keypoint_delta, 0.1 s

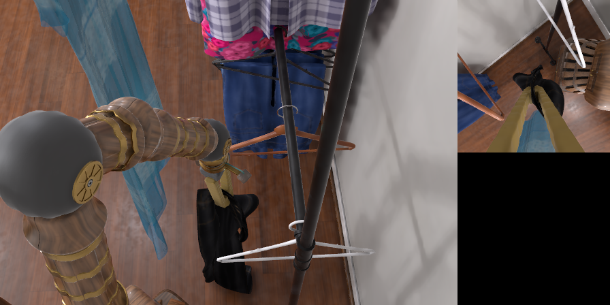R -71 1261 647, 5 100 8, -42 9 -90, 3. Camera 2142, -4 85 53, 100 5 0

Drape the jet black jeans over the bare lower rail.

R501498500496501496500500504
